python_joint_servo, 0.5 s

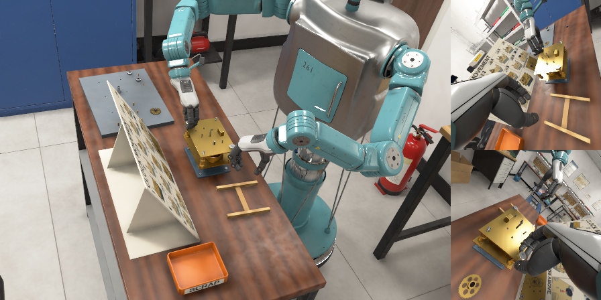R joints 84 50 -85 94 102 -50 -33, 518 -172 968, 2 5 -100, 37 93 5, 21, tips 15 28 124, 24 65 125, 6 65 125. L joints 65 25 -38 84 71 -87 -26, 559 123 1031, -1 0 -100, -42 91 0, 33, tips 16 -23 124, 21 -71 126, 4 -71 126. Torso joints 329. Base. Camera 1267 646 1892, -55 -48 -68, -73 67 12
right.servo_j([1.460, 0.876, -1.488, 1.633, 1.789, -0.876, -0.582])
right.gripper.move(0.021)
right.move_thumb(0.015, 0.028, 0.124)
right.move_index(0.024, 0.065, 0.125)
right.move_middle(0.006, 0.065, 0.125)
left.servo_j([1.142, 0.434, -0.659, 1.459, 1.235, -1.512, -0.446])
left.gripper.move(0.033)
left.move_thumb(0.016, -0.023, 0.124)
left.move_index(0.021, -0.071, 0.126)
left.move_middle(0.004, -0.071, 0.126)
torso.move(0.329)
base.move(0.000, 0.000, 0.000)

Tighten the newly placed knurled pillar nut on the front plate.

right.servo_j([1.443, 0.831, -1.447, 1.543, 1.894, -0.978, -0.799])
right.gripper.move(0.000)
right.move_thumb(0.016, 0.050, 0.119)
right.move_index(0.023, 0.053, 0.123)
right.move_middle(0.006, 0.051, 0.122)
left.servo_j([1.142, 0.435, -0.658, 1.460, 1.235, -1.513, -0.446])
left.gripper.move(0.034)
left.move_thumb(0.015, -0.022, 0.125)
